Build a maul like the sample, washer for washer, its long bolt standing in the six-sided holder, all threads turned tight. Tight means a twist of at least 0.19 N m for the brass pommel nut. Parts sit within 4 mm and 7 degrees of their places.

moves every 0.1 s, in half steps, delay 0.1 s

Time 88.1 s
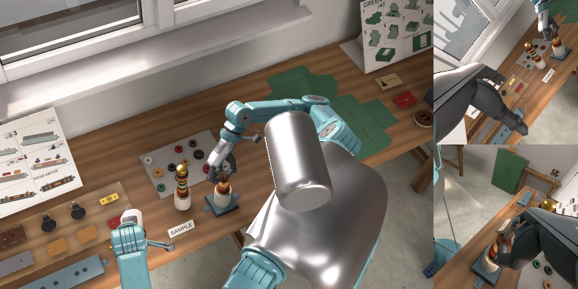C554 R524852472521593470417500444013t518527607i518565608m507545562e597824525 L465799395500600500523500403096t515512623i521394624m504394625e491758303

R500522500
hold
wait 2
R499498502t500503499i500497499
R497498505t499500500i500499500
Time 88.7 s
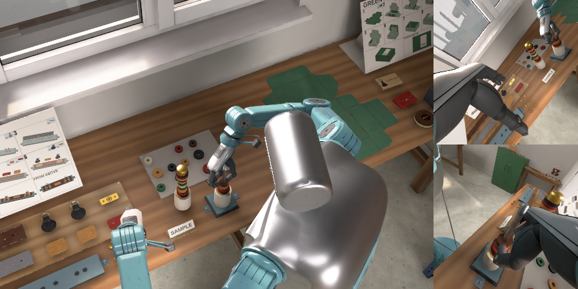C554 R524856472520593470417500444013t518527607i518565608m507545562e599826524 L465799395500600500523500403096t515512623i521394624m504394625e491758303

R489498517t500499500i500501500
R477498533t500498500i500502500
R454506549t500497500i500503500
R436518559500504500500t499496500i499505500m500499502
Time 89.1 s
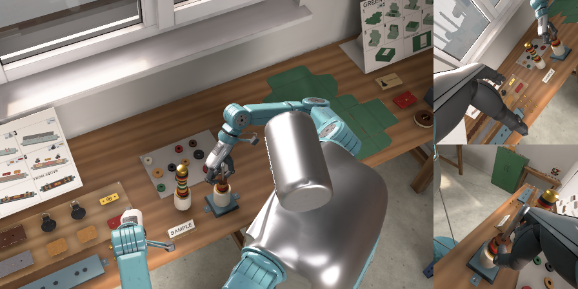C554 R521855476520593470417500444015t518526607i518566608m507545562e597826524 L466799395500600500523500403096t515512623i521394624m504394625e491758303

R425536554500506500500t499496500i499505500m500499506
R419552546502508501500i499504499
R415560541502508501500m500500506
R413560540502508501500m499500506
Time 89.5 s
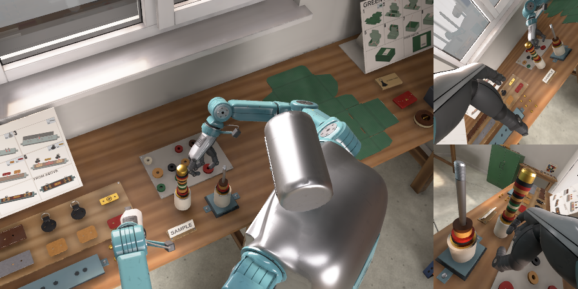C554 R504864488519593469415500448022t517521607i517572608m507544568e582828520 L465799395500600500523500403096t515512623i521394624m504394625e491758303

R416562539502508501500m499500505
R424564534502508501500m500500504
R452566519502506501500m500500502
R480564506
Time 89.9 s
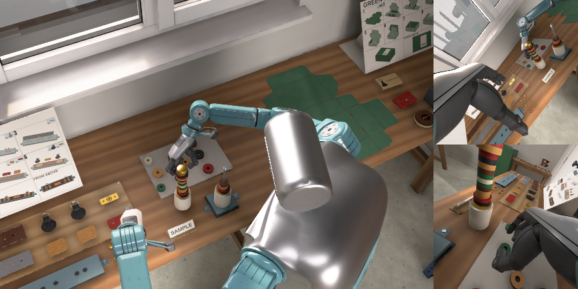C554 R487877495518593468412500452022t517521607i517573607m506544574e568829513 L465799395500600500523500403096t515512623i521394624m504394625e491758303

R496552500
R498534499
R500516500
R500506500
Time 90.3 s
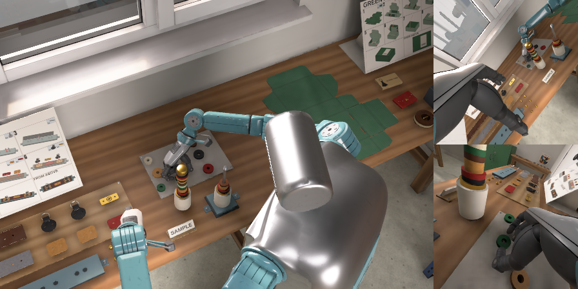C554 R486886495517593468412500453022t517521607i517573607m506544574e566831510 L465799395500600500523500403096t515512623i521394624m504394625e491758303

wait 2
Rt500503499i500497500
Rt501505499i501495500
hold
Rt500503500i500495500
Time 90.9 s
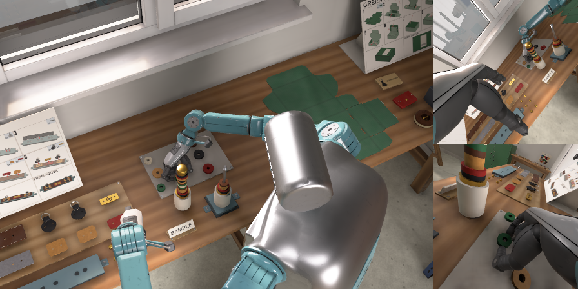C554 R486887495517593468412500453018t517524606i517569607m506544574e566831510 L465799395500600500523500403096t515512623i521394624m504394625e491758303

Ri500495500
Rt500499500i499500500
Ri500499499m500500499
Rt500501499i500498499m500500497
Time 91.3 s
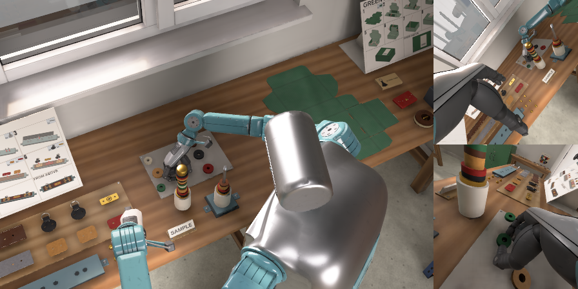C554 R486887495517593468412500453015t517525606i517566608m506544574e566831510 L465799395500600500523500403096t515512623i521394624m504394625e491758303

R500498500t500503499i501496499
R501482498m500500497
R504464498i500496499m500500497e512488519
R515442495t500503499i500496499m500500497
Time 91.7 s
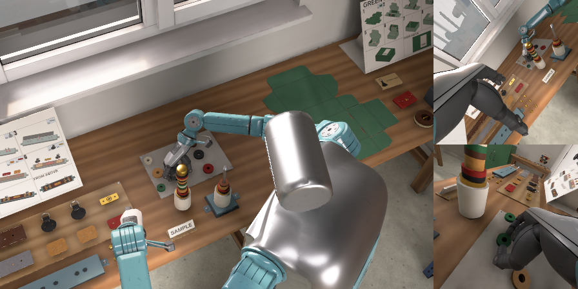C554 R486885495517593468412500453014t517526606i518566607m506544571e567831510 L465799395500600500523500403096t515512623i521394624m504394625e491758303

R528426489m500500497
R542418482t500503499m500500497
R553418477498498499500t500503499i501494498m500500497
R557418474t500504499m500500497
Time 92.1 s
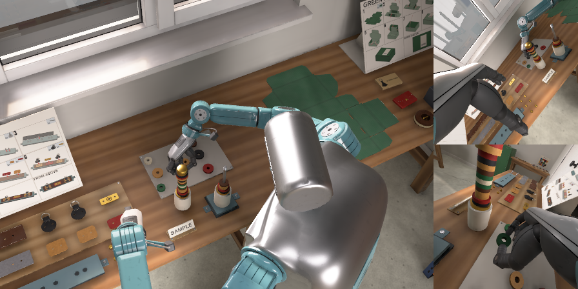C554 R493869492517594469412500453014t517526607i517566608m506544567e577827519 L465799395500600500523500403096t515512623i521394624m504394625e491758303

R557418474498496499500t500505498i501493497m500500497
R556416476
R556416476m500501498
R556416476500498500500
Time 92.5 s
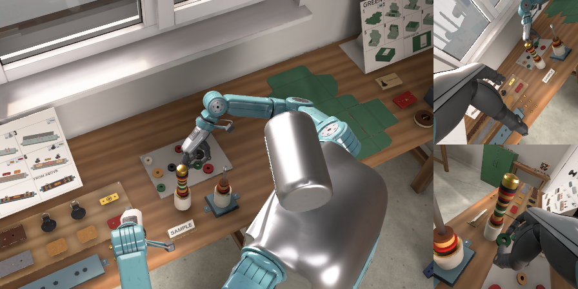C554 R505851487517593469413500451014t517526607i517566608m506544564e586823525 L465799395500600500523500403096t515512623i521394624m504394625e491758303

R556418476
R552424474498498499500
R546434472498498499500
R533454474
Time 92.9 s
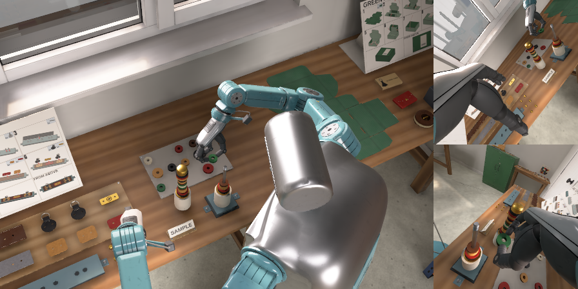C554 R517835482517594469413500451014t517526607i517566608m506545563e592817529 L465799395500600500523500403096t515512623i521394624m504394625e491758303

R518472479
R508488488
Rt500503498i501495498
Rt500501499i501497499m500500501
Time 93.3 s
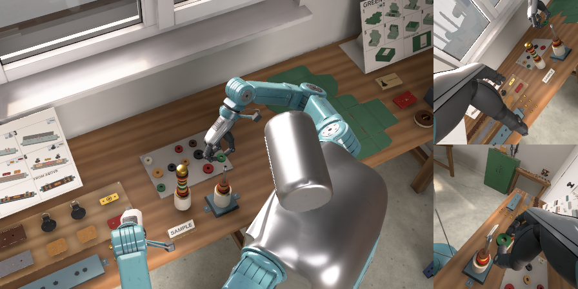C554 R520829478518594469413500450014t517526607i517566608m506545563e592816529 L465799395500600500523500403096t515512623i521394624m504394625e491758303

R500500500m500500502
R502500497m500499503
R507502485500500496500
R514504474500500493500
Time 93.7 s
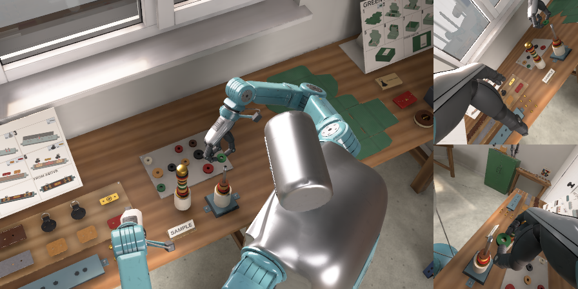C554 R521829478518593469413500450014t517526607i518566608m506544565e592816529 L465799395500600500523500403096t515512623i521394624m504394625e491758303

R514506471500500493500
R512512477502500494500
R506516487
R503524495
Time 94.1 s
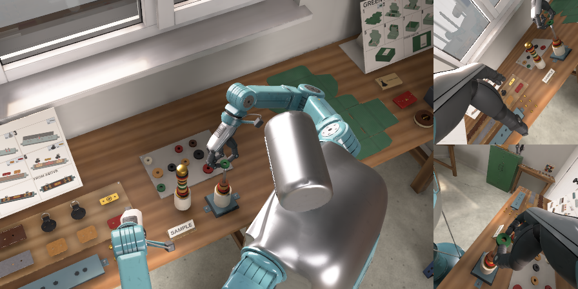C554 R523831472523593470413505450014t517526607i518566608m506544566e591817529 L465799395500600500523500403096t515512623i521394624m504394625e491758303

R500542500
R500560500
R500576500
R500580500
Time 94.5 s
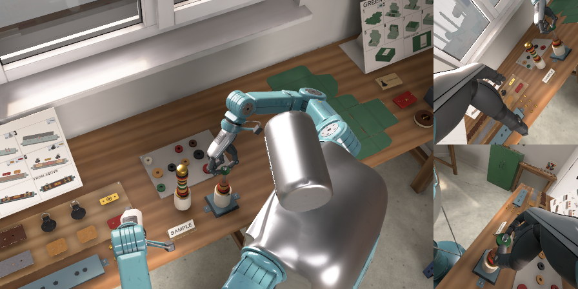C554 R524839472523593470413505450014t517526607i518566608m506544566e594820527 L465799395500600500523500403096t515512623i521394624m504394625e491758303

R500566500
R500544500
R500520500
R500506500
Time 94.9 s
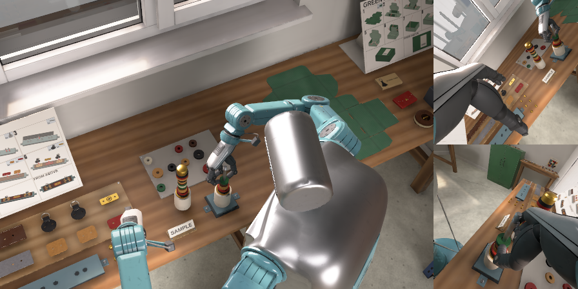C554 R524853472523592470413505450014t517526607i518566608m506544566e598825525 L465799395500600500523500403096t515512623i521394624m504394625e491758303

hold
hold
R499500502i500498499
R497500505t501500500i500499500
R489498517t500499500i500501500
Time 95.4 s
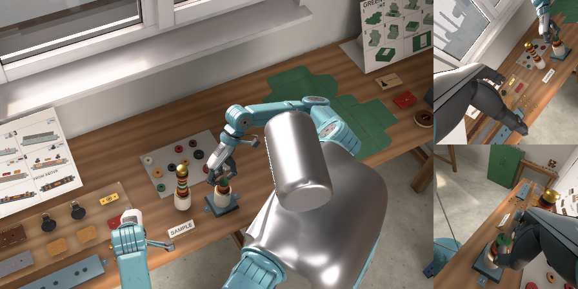C554 R523854472523593470413505450014t517526607i518566608m506544566e598825525 L465799395500600500523500403096t515512623i521394624m504394625e491758303

R481496530t500498500i500502500
R464498548500504500500t499496500i500505500m500500501
R447502561500512500500t499496500i499506500m500500505
R431510560499522502500m500500506
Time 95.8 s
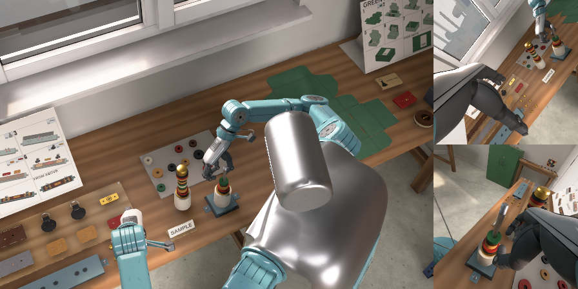C554 R518853480522593469412505452018t517524607i518569608m506544566e594824525 L465799395500600500523500403096t515512623i521394624m504394625e491758303

R420520551501530503500m500500506
R417524545501534503500m500500504
R417524545503536502500
R417524545503538502500e457502489
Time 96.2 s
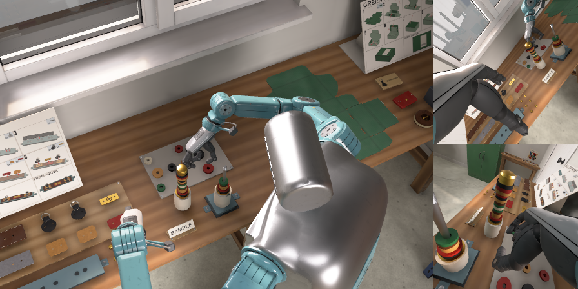C554 R501857491514593465404504472022t517522607i517573608m506544573e585826523 L465799395500600500523500403096t515512623i521394624m504394625e491758303

R415524543502538504500m500500501
R415524543502536504500
R417524542502536504500
R418524543502538504500
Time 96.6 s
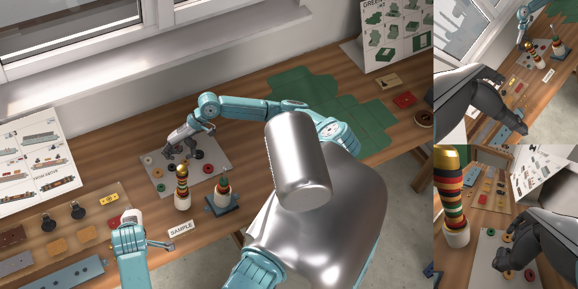C554 R483862500504593464400503497022t517521607i517573608m506544574e575826519 L465799395500600500523500403096t515512623i521394624m504394625e491758303

R417524542502538504500
R415526543502536504500
R418530540502534504500
R437552529501528503500
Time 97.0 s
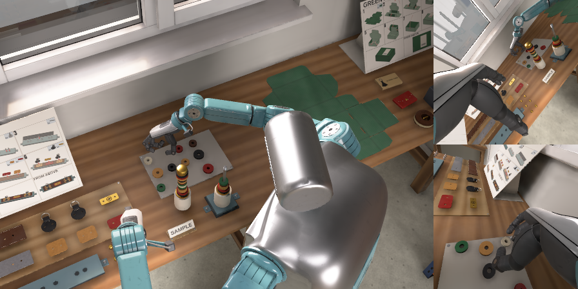C554 R465868509493593465403501523022t517521607i517573608m506544574e562825512 L465799395500600500523500403096t515512623i521394624m504394625e491758303

R459574516502518501500
R481576507
R493562500
R498546499502502501500
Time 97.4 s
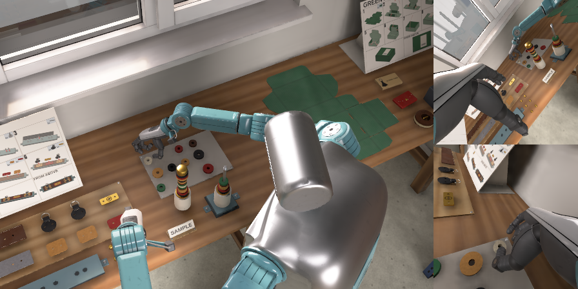C554 R458881512489593466406501533022t517521607i517573608m506544574e555827505 L465799395500600500523500403096t515512623i521394624m504394625e491758303

R499530497
R500516500
hold
hold
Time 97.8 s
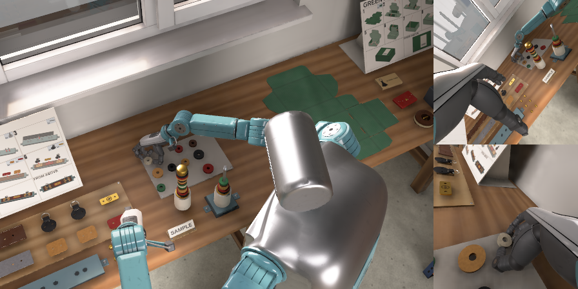C554 R457887512488593466406500534022t517521607i517572608m506544574e554827503 L465799395500600500523500403096t515512623i521394624m504394625e491758303

Rt500503500i500497500
Rt500505500i500495500
hold
Ri500495500
Rt500502500i500495500
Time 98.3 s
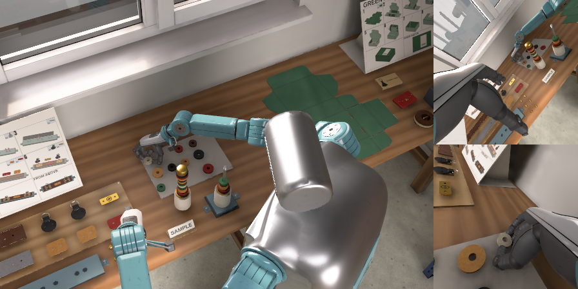C554 R457887512488593466406500534016t517525607i517568608m506544574e554827503 L465799395500600500523500403096t515512623i521394624m504394625e491758303

Rt500499500i500499500
Rt500499499i500498499m500500499
Rt500502499i501497498m500500497
R500498500t500504498i501495497
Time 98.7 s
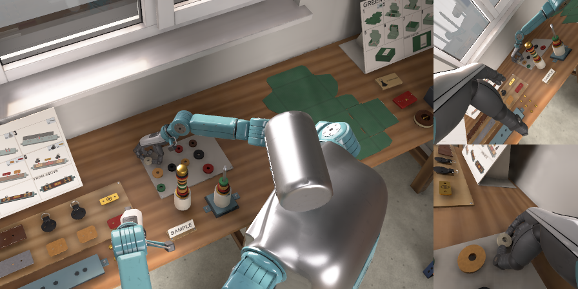C554 R457887512488593467406500534016t517525607i517566608m506544574e554827503 L465799395500600500523500403096t515512623i521394624m504394625e491758303

R501482498t500503499i500498499m500500497
R507464497499498502500i500497500m500500497
R524446489499492502500m500500497
R543436480500484500500m500500497e555500544
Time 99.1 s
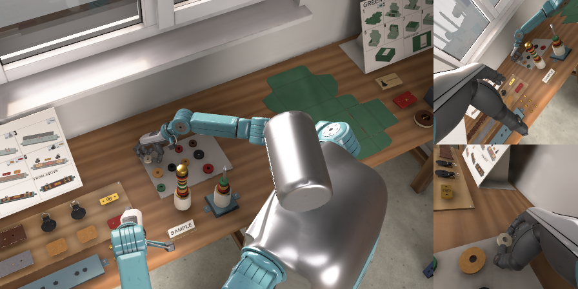C554 R458883512488593466406500534014t517526606i517566608m506544570e556828505 L465799395500600500523500403096t515512623i521394624m504394625e491758303

R559434471500476500500m500500497
R570438464498472499500t501502499i501496498
R577440461498470499500i501495498m500501498
R579438462498470499500t500503499m500501498
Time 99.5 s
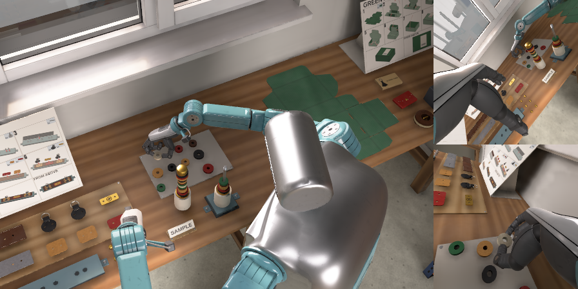C554 R471868505494593465401500517013t517527606i517566608m506544567e572828516 L465799395500600500523500403096t515512623i521394624m504394625e491758303

R580440461498470499500t500504499i501494498m500500497
R578440459498470499500t500504498i501494497m500500497
R577440461498468499500
R576438463498468499500m500501499
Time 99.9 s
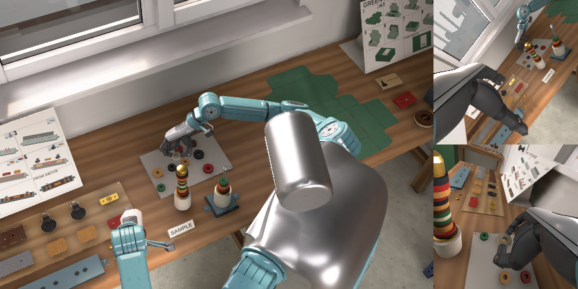C554 R488856497501594465400500496013t518527607i518566608m506544563e583825523 L465799395500600500523500403096t515512623i521394624m504394625e491758303

R577440461498468499500
R577440461498470499500
R576438458498470499500
R575438460498470499500
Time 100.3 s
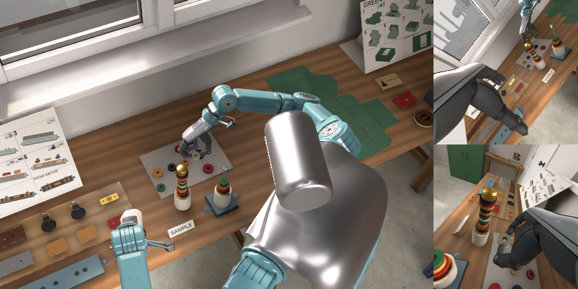C554 R505843489509594466403500474014t518527606i517566608m506545563e591820527 L465799395500600500523500403096t515512623i521394624m504394625e491758303

R570442461498472499500
R561448463498478499500
R542460467498486499500
R523474475
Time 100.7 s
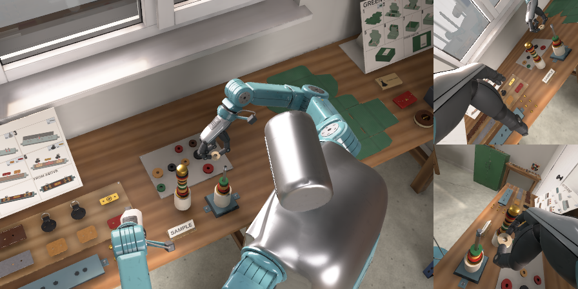C554 R519832481515594468409500458014t518527606i517566608m506545563e595816530 L465799395500600500523500403096t515512623i521394624m504394625e491758303

R510488485t500503499i501494498
R503496495500498500500t500501499i501496498
Ri500497499m500499502
Rm500499503
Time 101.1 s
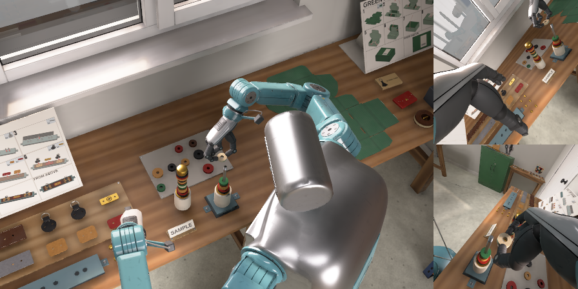C554 R521830478515593468410500456014t518527607i518566608m506545563e595816530 L465799395500600500523500403096t515512623i521394624m504394625e491758303

R499500497
R505502484m500500502
R512504474e503498502
R514506471
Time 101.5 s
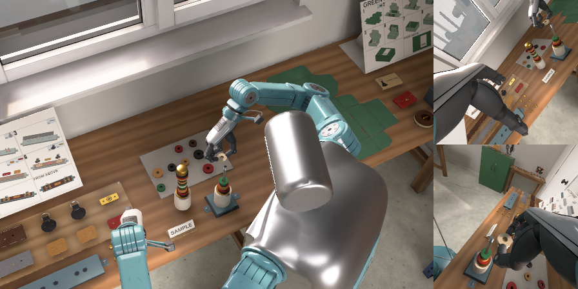C554 R522830476516593468410500456013t518527606i517566608m506544566e595816530 L465799395500600500523500403096t515512623i521394624m504394625e491758303

R511508476
R505516484
R502524494
R501538498
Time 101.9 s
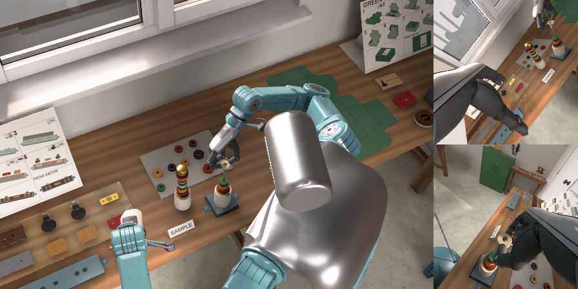C554 R524832472516593468410500456014t518527606i517566608m506544566e596817529 L465799395500600500523500403096t515512623i521394624m504394625e491758303

R500552500
R500568500
R499576502
R499562502
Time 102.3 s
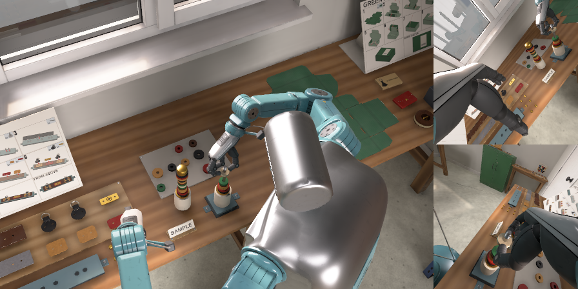C554 R524844472516593468410500456014t518527606i517566608m506544566e600822527 L465799395500600500523500403096t515512623i521394624m504394625e491758303

R500540500
R500518500
R500508500
hold
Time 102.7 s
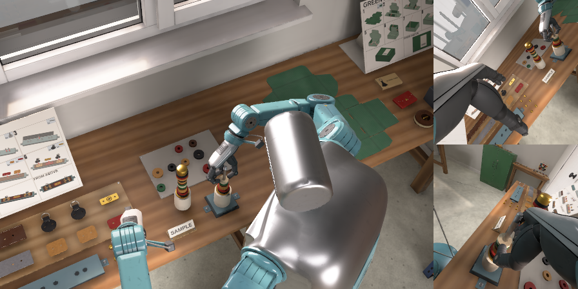C554 R524852472516593468410500456014t518527606i517566608m506544566e602824526 L465799395500600500523500403096t515512623i521394624m504394625e491759303

hold
R499498502t499500500
R497498505t499500500i500499500
R491496518t500499500i500501500
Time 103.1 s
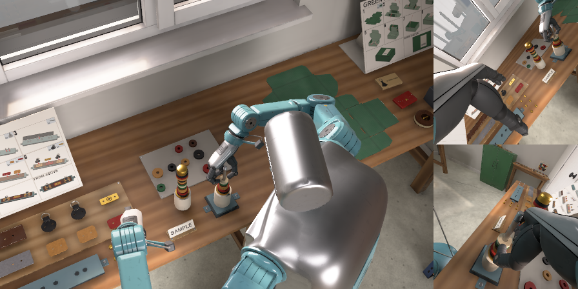C554 R523852472516593468410500456014t517526607i517566608m506544566e602824526 L465799395500600500523500403096t515512623i521394624m504394625e491759303

R480498535t500499500i500502500
R457506549t500498500i500502500
R433518550t499496500i499505500m500500502
R415534533500498500500m500499505
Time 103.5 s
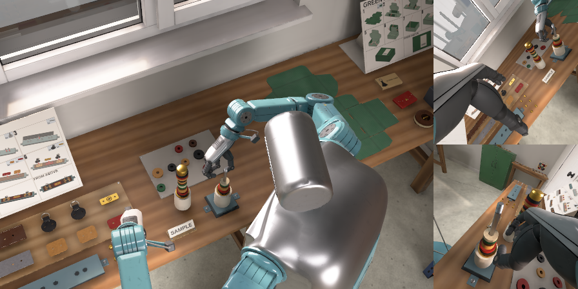C554 R517853480515593468410500456017t517525607i517568608m506544566e596824525 L466799395500600500523500403096t515512623i521394624m504394625e491758303

R405548515m500500505
R401554506m500500505
R401554503502498501500
R401554503m500500503
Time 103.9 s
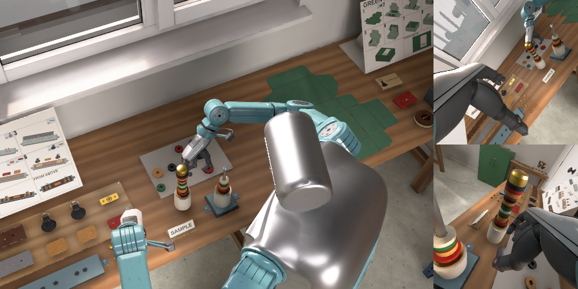C554 R497862483517593467411500455021t517522607i517572608m506544572e577828518 L465799395500600500523500403096t515512623i521394624m504394625e491758303

R400554505502498501500
R401556506
R410558504
R441562500502500501500
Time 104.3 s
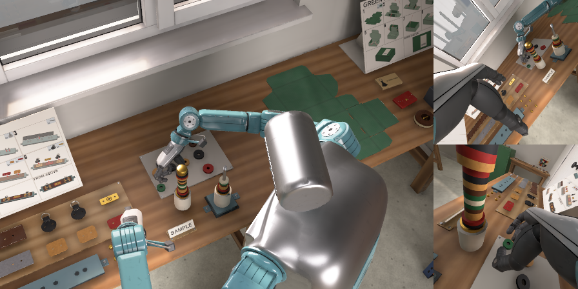C554 R477874485517593467412500453021t516522607i517572608m506544574e557826507 L465799395500600500523500403096t515512623i521394624m504394625e491758303

R473562497
R495552497
R500534500
R500518500502500501500
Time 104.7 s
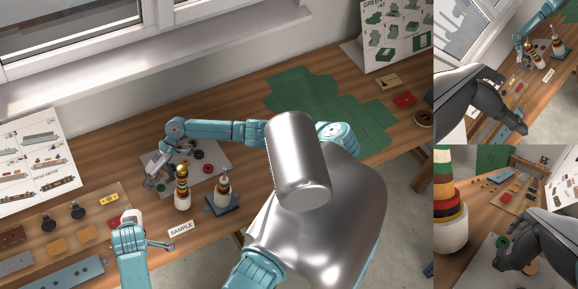C554 R471885484517593468412500453021t516522607i517572608m506544574e551826501 L465799395500600500523500403096t515512623i521394624m504394625e491758303

hold
hold
hold
Rt501505500i501494500
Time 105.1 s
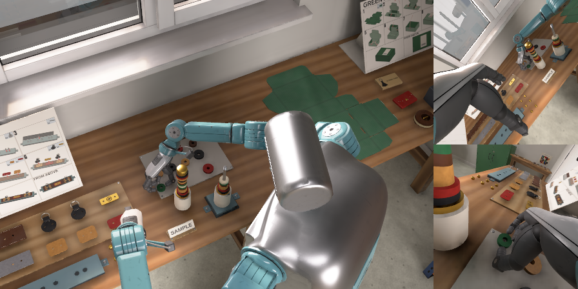C554 R471887484517593468412500453021t516522607i517572608m506544574e551827500 L465799395500600500523500403096t515512623i521394624m504394625e491758303

hold
hold
Ri500497500
Rt499499499i500498498
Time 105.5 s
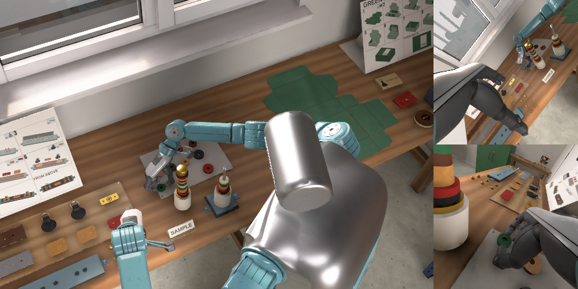C554 R471887484517593468412500453015t517526607i517567609m506544574e551827500 L465799395500600500523500403096t515512623i521394624m504394625e491759303

Rt500501499i501496498m500500497
Rt500504498i501494497
Ri501495498m500500497
R502490501t500506498i501494498m500500497
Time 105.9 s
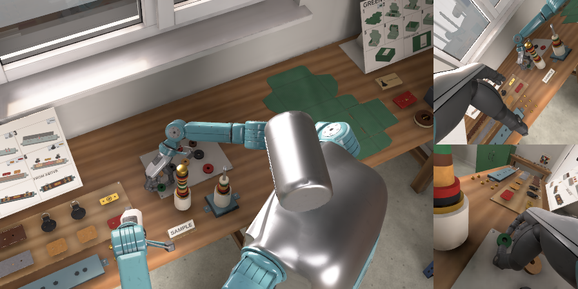C554 R471887484517593468412500453014t517526606i518566607m506544572e551827500 L465799395500600500523500403096t515512623i521394624m504394625e491759303

R503472499m500500497
R514450500m500500497
R536430499m500500497
R556420498e567500559
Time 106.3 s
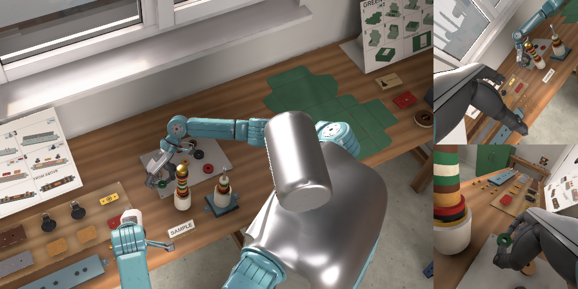C554 R475877484517594469412500453014t517526607i518566608m506544568e557827506 L465799395500600500523500403096t515512623i521394624m504394625e491759303

R571418496498498499500m500500497
R580420494498496499500
R580420494m500500497
R579420496
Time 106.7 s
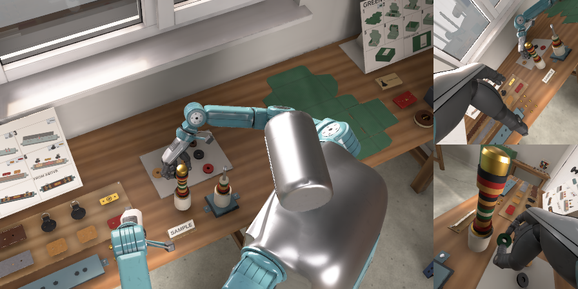C554 R490860483517594469412500452014t517526607i518566608m506544565e572826518 L465799395500600500523500403096t515512623i521394624m504394625e491758303

R579420496498498499500
R581420495m500501499
R580420497498496499500
R575422493
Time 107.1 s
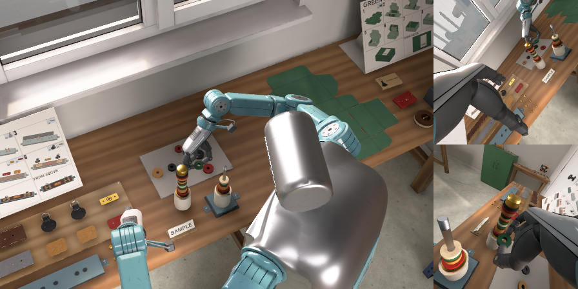C554 R505845482517594469413500451014t517526607i518566608m506545563e582823524 L465799395500600500523500403096t515512623i521394624m504394625e491758303

R570424490
R559438485
R538458481
R518476483
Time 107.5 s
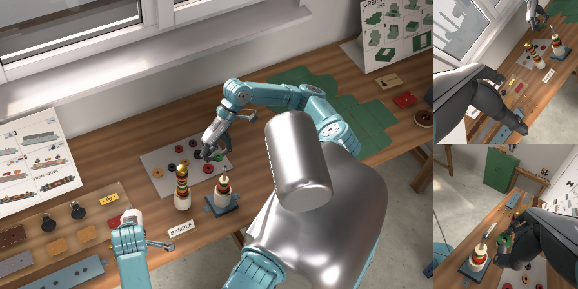C554 R519831480517594469413500450015t517526607i518566608m506545563e592817529 L466799395500600500523500403096t515512623i521394624m504394625e491758303

R505490492
hold
hold
R506502487500498496500
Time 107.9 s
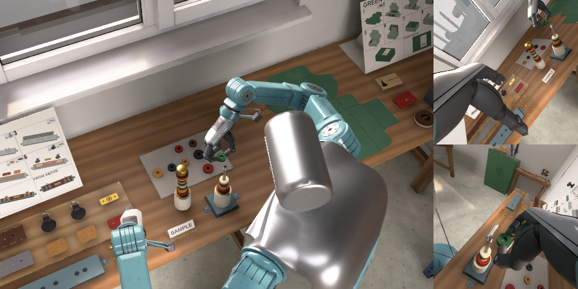C554 R520829478518593469413500450015t517526607i518566608m506545563e592816530 L465799395500600500523500403096t515512623i521394624m504394625e491758303

R514504474503498495500
R515506469504500493500
R513510475
R507514485502500497500
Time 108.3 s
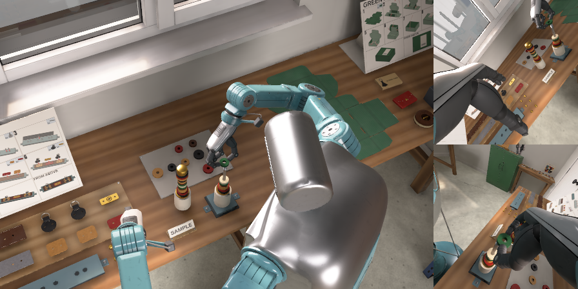C554 R523830473521593471414504450015t517526607i518566608m506545563e591816529 L465799395500600500523500403096t515512623i521394624m504394625e491758303

R503520495
R501532498
R500546500
R499562502
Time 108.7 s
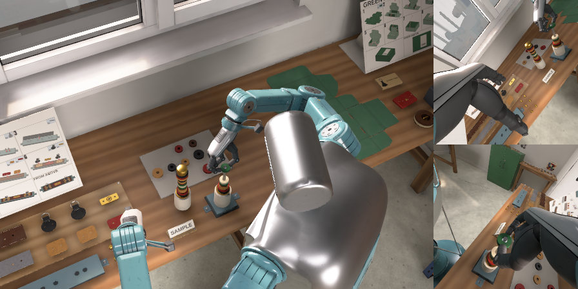C554 R524837472522593472414506450015t517526607i518566608m506545563e593819528 L465799395500600500523500403096t515512623i521394624m504394625e491758303

R500570500
R500558500
R500538500
R500518500
